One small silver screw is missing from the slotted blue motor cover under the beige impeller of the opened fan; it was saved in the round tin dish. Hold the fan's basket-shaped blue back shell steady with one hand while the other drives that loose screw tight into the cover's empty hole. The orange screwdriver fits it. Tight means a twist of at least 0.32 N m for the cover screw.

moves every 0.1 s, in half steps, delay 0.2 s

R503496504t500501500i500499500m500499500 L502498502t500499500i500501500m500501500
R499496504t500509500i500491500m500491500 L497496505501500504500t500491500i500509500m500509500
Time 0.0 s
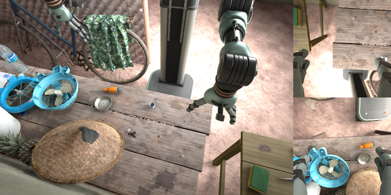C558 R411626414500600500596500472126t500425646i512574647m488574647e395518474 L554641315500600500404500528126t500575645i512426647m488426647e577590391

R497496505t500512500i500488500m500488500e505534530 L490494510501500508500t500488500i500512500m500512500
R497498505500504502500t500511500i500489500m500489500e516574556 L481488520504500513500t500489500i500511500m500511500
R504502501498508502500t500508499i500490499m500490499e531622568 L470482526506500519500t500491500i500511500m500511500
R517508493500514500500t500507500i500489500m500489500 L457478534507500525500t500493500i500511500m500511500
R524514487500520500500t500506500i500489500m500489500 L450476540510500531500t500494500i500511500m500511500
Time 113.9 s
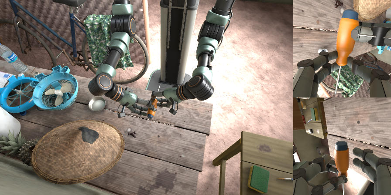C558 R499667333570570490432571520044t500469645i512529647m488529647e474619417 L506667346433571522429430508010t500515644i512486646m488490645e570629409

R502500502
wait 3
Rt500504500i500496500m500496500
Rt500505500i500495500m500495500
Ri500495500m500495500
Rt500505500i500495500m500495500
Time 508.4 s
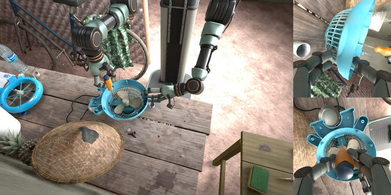C558 R454646360500600500548500588020t500483645i512517645m488521646e475603435 L495678359409540508459410488038t500528646i512473647m488473647e573605412

Lt500494500i500505500m500505500
R500498502500500502500
Lt500494500i500505500m500505500
Lt500494500i500505500m500505500
Lt500494500i500505500m500505500
Lt500494500i500505500m500505500
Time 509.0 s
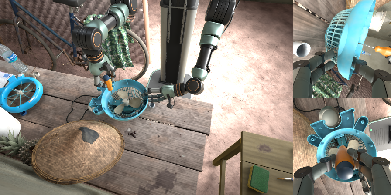C558 R454647360499600500548500588020t500483645i512517645m488521646e476603435 L495678359409541508459410488024t500520646i512479647m488479647e573605412

Lt500494500i500505500m500505500
Lt500497500i500505500m500505500
Lt500500499i500505500m500505500
Li500501500m500505500
Lm500505500
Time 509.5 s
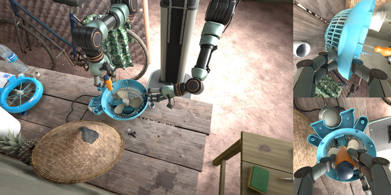C558 R454647360499600500548500588020t500483645i512517645m488521646e476603435 L495678359409541508459410488014t500517646i512485647m488486647e573605412

Lt500494498i500504499m500502499
Lt500486495i500510496m500507496
Lt500479491i500516494m500513494
Lt500479490i500517493m500515493
Lt500481491m500515493
Lt500483492i500517493m500516493
hold
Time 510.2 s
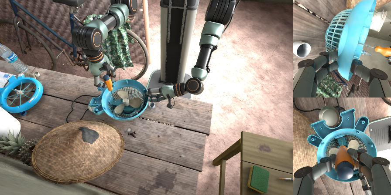C558 R454647360499600500548500588020t500483645i512517645m488521646e476603435 L496678359409542508458410488008t500512644i512486646m488487646e573605412

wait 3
L500494502
Rt500529485m500474488
hold
hold
R504502499
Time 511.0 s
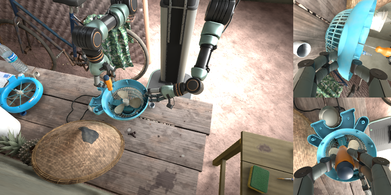C558 R453647360499600500548500588020t500483645i512517645m488521645e476603435 L495678359410542508457410488008t500512644i512486646m488487646e573605413

R504508499
R504508499
R504508499
hold
hold
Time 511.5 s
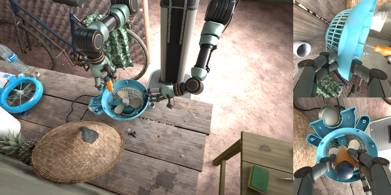C558 R454649359499600500548500588020t500483645i512517645m488521645e476603435 L495678359410542508457410488008t500512644i512486646m488487646e573605413

hold
R500498502
R500500502
R501504504
R501506504500502500500
R501510506500506500500 Lt500484493i500518492
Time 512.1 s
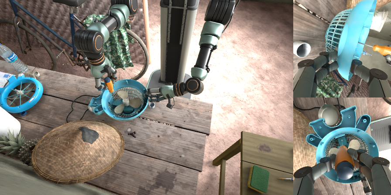C558 R454650359499600500548500588020t500483645i512517645m488521645e476603435 L495678359410542508457410488008t500512644i512486646m488487646e573605413

R503512506500514500500
R503514508500530500500
R503516506500550500500 L502496502
R503516506502580500500
R503516504502606498500t500530483m500476491
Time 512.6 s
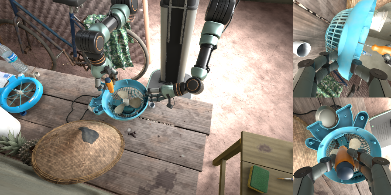C558 R454650359499600499565501576019t500483644i512517645m488521645e476603435 L495678359410542508457410488008t500512644i512486646m488487646e573605412

R503516504502616498500
R503516504502620500500
R503516504502620500500
R501516504502620500500
R499516504502624500500
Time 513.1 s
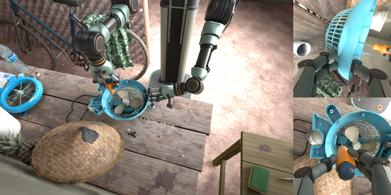C558 R455651358500600499597500476019t500484644i512518645m488522646e476603435 L495678359410542508457410488009t500512644i512486646m488487646e573605412

R499516504502624500500
R499516504502624500500
R499516504502622500500
R499514506502622500500
R497514507502622500500
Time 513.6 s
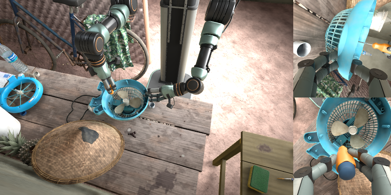C558 R455651358500600499534499406019t500484644i512518645m488522646e475603434 L495678359410542508457410488009t500512644i512486646m488487646e573605412

R497516507502622500500
R497516509502620500500
R500514510502620500500
R500516510502620500500
R499516508502622498500
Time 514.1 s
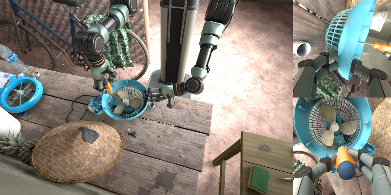C558 R454651358500600499434499425019t500484644i512518645m488522646e475603435 L495678359410542508457410488008t500512644i512486646m488487646e573605412

R500516510504624497500
R500516510504624497500
R502516510502624498500
R502516510502622500500
R504516509502622500500 Lt500485493m500517492
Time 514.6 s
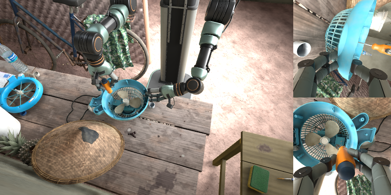C558 R453651358500600499403500522019t500484644i512518645m488522646e475603435 L495678359410542508457410488008t500512644i512486646m488487646e573605412

R506516509502622498500
R506516509502622498500
R503516508502624498500
R503516506500612498500
R503516506500572500500
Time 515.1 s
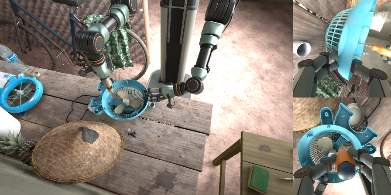C558 R454651359499600500475500597019t500484644i512518645m488522646e475603435 L495678359410542508457410488009t500512644i512486646m488487646e573605412

R503516506500532500500
hold
hold
R501508504502480500500
R498502500502460500500
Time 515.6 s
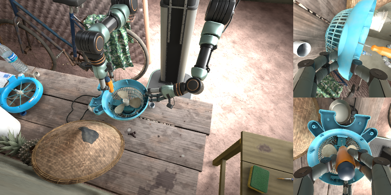C558 R454651359499600500506501600019t500484644i512518645m488522646e476603435 L495678359410542508457410488009t500512644i512486646m488487646e573605412

R498496498500460498500
R500490500498470498500
R500486500498472500500
R500484502500464500500
R500482502500436500500
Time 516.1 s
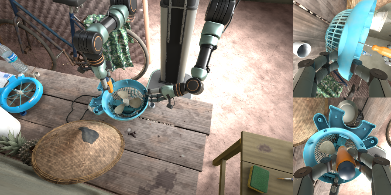C558 R453650359500600500475500597019t500484644i512518646m488522646e475603435 L495678359410542508457410488008t500512644i512486646m488487646e573605413

R500484500500404500500
R500490500500388500500
R500496500500384500500
R500498500500386500500
R502498500500384500500
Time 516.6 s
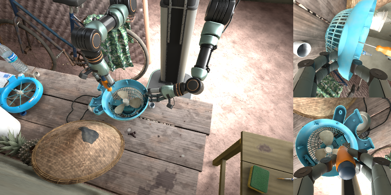C558 R453647358500600500408500539019t500484644i512518646m488522646e475603434 L495678359410542508457410488008t500512644i512486646m488487646e573605413

R502498500500384500500
R502498500500384498500
R502498500500384498500
R502498502498384500500
R504498501498386500500
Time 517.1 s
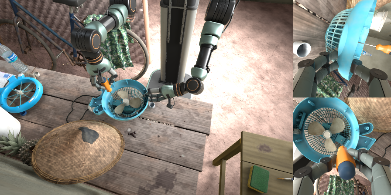C558 R453647358501600500421501439019t500484644i512518646m488522646e474602433 L495678359410542508457410488008t500512644i512486646m488487646e573605413

R504498501500384500500 Lt500485494i500518492
R504496501500384500500
R505496503500386500500
R505498503500386500500
R505498503500386500500
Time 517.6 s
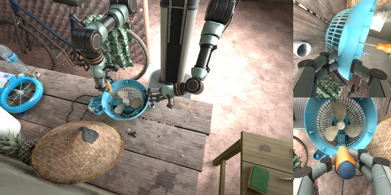C558 R454647358500600500503500400019t500484644i512518646m488522646e475602433 L495678359410542508457410488009t500513644i512486646m488488646e573605413

R503498504500386500500
R503498506500386500500
R503498506500386500500
R503498506500384500500
R501498504500382500500
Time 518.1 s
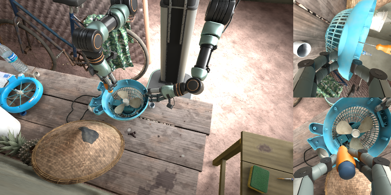C558 R455647358500600500592500460019t500484644i512518646m488522646e476602434 L495678359410542508458410488009t500513644i512486646m488488646e573605413

R501498504500382500500
R499496504500384500500
R499496504500384500500
R499498504500384500500
R499498504500392500500
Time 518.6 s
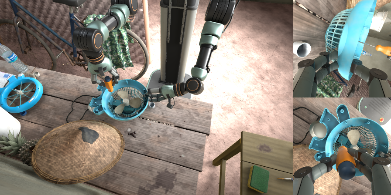C558 R454647359500600500579500561019t500484644i512518646m488522646e476603434 L495678359410542508458410488009t500513644i512486646m488488646e573605413

R500498502500432500500
hold
hold
R500496502500500500500
hold
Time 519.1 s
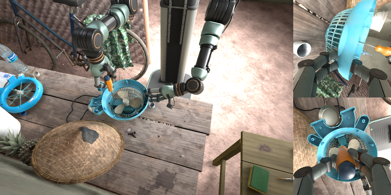C558 R454647359500600500548500588019t500484644i512518646m488522646e476603434 L495678359410542508458410488009t500513644i512486646m488488646e573605413

R501498504
R503504508
R504510509
R503510508
R501508506
R501508504
R503510504
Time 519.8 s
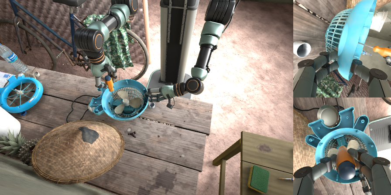C558 R454649360500600500549500587019t500484644i512518646m488522646e476603436 L495678359410542508458410488009t500513644i512486646m488488646e573605413

R503512506500506500500
R503512506500514500500
R503516508500530500500
R505516505500550500500
R505516503500580500500t500528486m500474490
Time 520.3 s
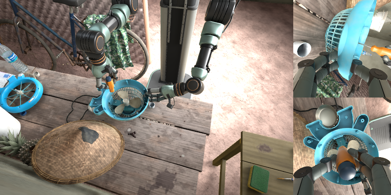C558 R455651360499600500554500584019t500484643i512518646m488522646e476603436 L496678359410542508458410488008t500513644i512486646m488487646e573605412

R504516501502604500500t500528485m500475490
R504516499502618500500
R504516497502620500500
R502516498500620500500
R500516500500622500500 Lt500486494i500519491m500518491
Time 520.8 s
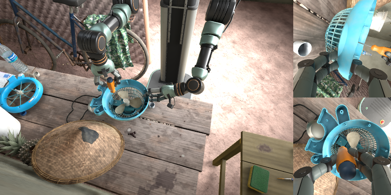C558 R456651359500600500598500518019t500484643i512519646m488522646e477603435 L496678359409542508458410488008t500513644i512486646m488488646e573605412

R498516500502620500500
R496516501502622500500
R494516501502622500500
R492516501502622500500
R492516503502620500500
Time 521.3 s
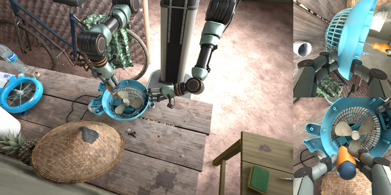C558 R456651358500600499562500422019t500484643i512519646m488522646e476603434 L496678359409542508458410488008t500513644i512486646m488488646e573605412

R493516505502622500500
R493516507502622500500
R494516509502622500500
R492516510502622500500
R492516512502622500500
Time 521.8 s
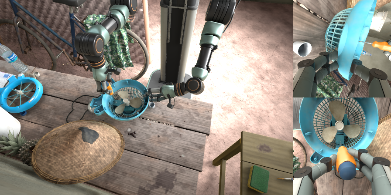C558 R454651357500600499451499413019t500484643i512519646m488522646e475602433 L496678359410542508458410488008t500513644i512486646m488488646e573605412

R494516513502622498500
R497516515502622498500
R499516514502624500500
R501516514502622500500
R501516514502622498500
